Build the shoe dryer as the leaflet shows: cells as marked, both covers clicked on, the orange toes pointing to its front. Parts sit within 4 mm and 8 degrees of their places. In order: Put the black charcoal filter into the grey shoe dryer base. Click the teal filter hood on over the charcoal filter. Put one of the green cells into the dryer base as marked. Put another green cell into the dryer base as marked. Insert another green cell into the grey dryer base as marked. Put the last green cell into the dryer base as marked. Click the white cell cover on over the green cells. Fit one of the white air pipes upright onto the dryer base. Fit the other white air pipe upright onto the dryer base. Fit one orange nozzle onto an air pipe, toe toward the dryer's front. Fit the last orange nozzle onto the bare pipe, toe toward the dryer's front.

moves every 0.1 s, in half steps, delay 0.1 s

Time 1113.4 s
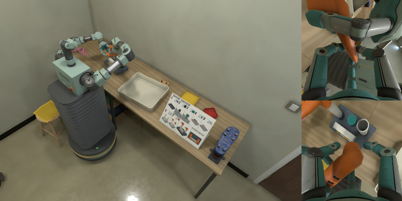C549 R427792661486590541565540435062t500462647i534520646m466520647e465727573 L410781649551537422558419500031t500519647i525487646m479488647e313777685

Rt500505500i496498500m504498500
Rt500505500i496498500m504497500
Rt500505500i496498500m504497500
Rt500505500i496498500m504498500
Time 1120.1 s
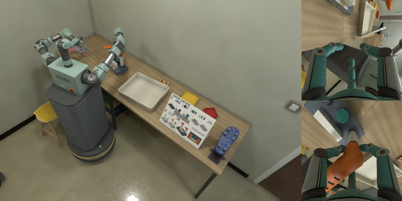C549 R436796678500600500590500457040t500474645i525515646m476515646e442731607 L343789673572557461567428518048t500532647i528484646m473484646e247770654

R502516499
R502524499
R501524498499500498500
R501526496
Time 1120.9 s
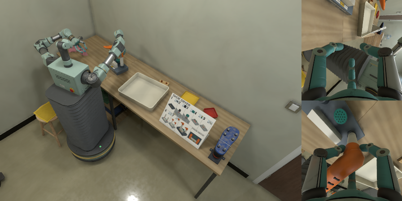C549 R436803678501600500590499457039t500474645i525515645m476515645e442735609 L343788673572557461567428518048t500532647i528484646m473484646e247770654

R501540496
R501540496
R501538496i466479478m532480479
R501534496
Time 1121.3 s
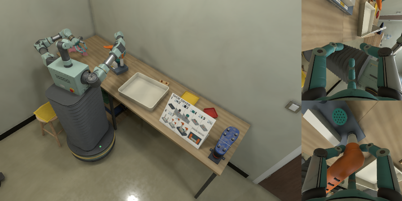C549 R436807679501600500590499456039t500475645i525515645m476515645e443737609 L343789673572557461567428518048t500532647i528484646m473484646e247770654

hold
hold
R501532496496500501500
hold
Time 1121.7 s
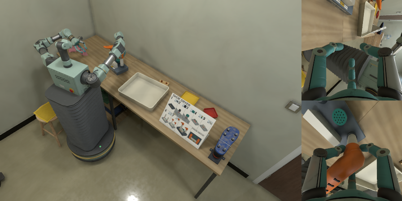C549 R436807679501600500590499456039t500475645i525515645m476515644e443738609 L343789673572557461567428518048t500532647i528484646m473484646e247770654

R501530496
R501522496498500501500
R501514496
R501506496500500500500
R501498496
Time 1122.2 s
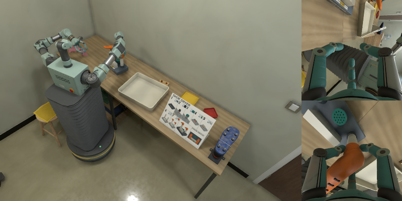C549 R436807679501600500590499456039t500475645i525515645m476515645e443737609 L343789673572557460567428518048t500532647i528484646m473484646e247770654

hold
R499498496
hold
hold
hold
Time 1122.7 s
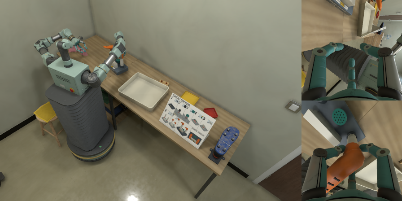C549 R436807679501600500590499456040t500474645i526516646m476515645e443737609 L344789673572557460567428518048t500532647i528484646m473484646e247770654

Rt500521491i473484486m526484486
Rt500507498i490494497m510494497
Rt500499500i501500500m499500500
Rt500498500i501501500m499501500
R501500496t500497500i502501500m498501500
Rt500496500i503501500m497501500
Rt500486500i511506500m488506500
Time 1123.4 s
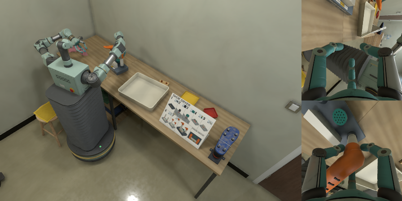C549 R436807679501600500590499456046t500471646i528517646m473516646e444737609 L343789673572557460567428518048t500532647i528484646m473484646e247770654

Rt500486501i511506501m488506501
Rt500489501i508504501
hold
Rt500498500i501500500
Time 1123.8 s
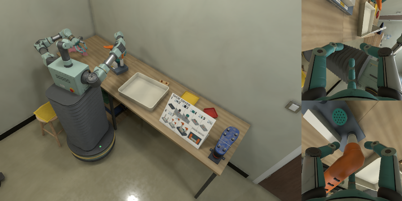C549 R436807679501600500590499456071t500457647i538522647m463522646e444737608 L343789673572557460567428518048t500532647i528484646m473484646e247770654

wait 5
R501496496
R501486496
R501474496
R499456496
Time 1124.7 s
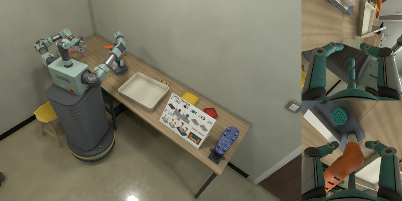C549 R436805679501600500590499456073t500455647i539522647m461522646e443736608 L344789673572557460567428518048t500532647i528484646m473484646e247770654

R499442496
R499432496
R501430496
R500442494
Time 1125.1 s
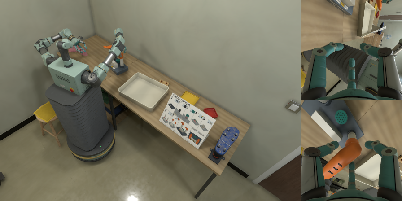C549 R436796679501600500590499456073t500455647i539522647m461522646e442732608 L343789673572557460567428518048t500532647i528484646m473484646e247770654

R500458494
R501476496
R501488496
hold
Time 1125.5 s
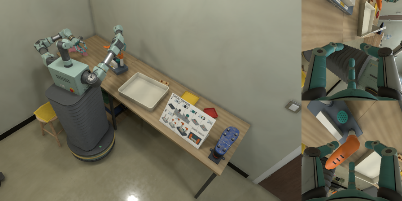C549 R436789679501600500590499456073t500455647i539522647m461522646e440728607 L343789673572557460567428518048t500532647i528484646m473484646e247770654

hold
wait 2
R499478488503504503500
R496454478504508505500
R491430461504512507500
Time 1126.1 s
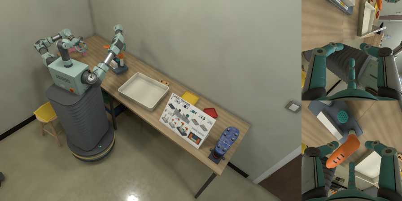C549 R436788678501600501589500455073t500455647i539522647m461522646e440728607 L343789673572557460567428518048t500532647i528484646m473484646e247770654

R485420448505514509500
R483414440505514511500
R483412440505516511500
R484412444505516511500
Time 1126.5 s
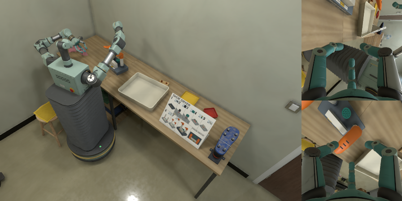C549 R434774670496600504585506448073t500455647i539522647m461522646e445718598 L343789673572557460567428518048t500532647i528484646m473484646e247770654

R484418450505514509500
R489432460504512507500
R491450469502508506500
R497470480501506504500
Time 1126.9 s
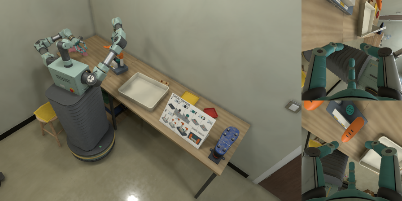C549 R431761663491599508580512441073t500455647i539522647m461522646e449710589 L343789673572557460567428518048t500532647i528484646m473484646e247770654

hold
hold
hold
hold
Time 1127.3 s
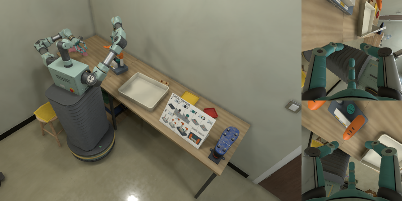C549 R430759661490599508579513440073t500455647i539522647m461522646e449708587 L344789673572557460567428518048t500532647i528484646m473484646e247770654

hold
hold
hold
hold
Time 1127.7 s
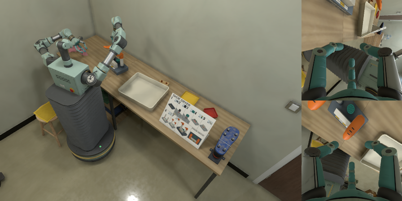C549 R430759661490599508579513440073t500455647i539522647m461522646e449708587 L343789673572557460567428518048t500532647i528484646m473484646e247770654

hold
hold
hold
hold
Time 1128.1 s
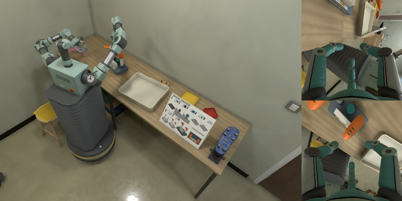C549 R430759661490599508579513440073t500455647i539522647m461522646e449708587 L343789673572557460567428518048t500532647i528484646m473484646e247770654

done
